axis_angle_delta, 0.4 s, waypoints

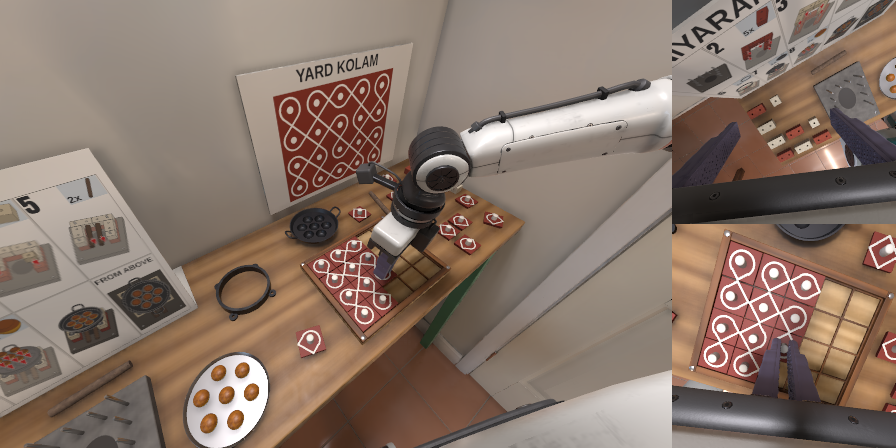R 405 -193 33, 12 7 -99, 53 -85 0, 10. L 276 430 238, 0 0 -100, 0 -100 0, 128. Base. Head -16 45. Camera 148 -22 451, 68 -19 -71, -27 -96 0

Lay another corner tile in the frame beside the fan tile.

right position: 0.0 -0.1 -0.1; rotation: -0.04 1.00 0.08 0.2; gripper: 4.4
left position: 0.0 0.0 0.0
base: 0.0 0.0 0.0
